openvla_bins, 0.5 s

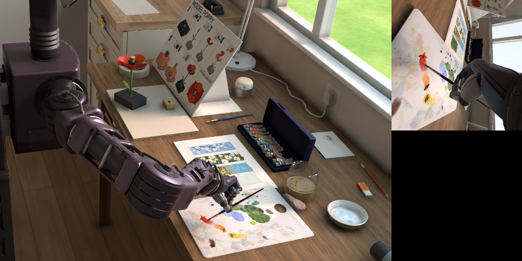R 93 194 1512, 51 78 37, 14 -50 85, 0, tips 15 31 91, 16 45 91, 6 37 58, -8 35 51, -18 34 46. Base. Camera 992, 10 -85 -51

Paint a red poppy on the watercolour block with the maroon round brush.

131 129 127 128 128 128 2 128 128 128 128 128 128 128 128 128 128 128 128 128 128 128 128 128 128
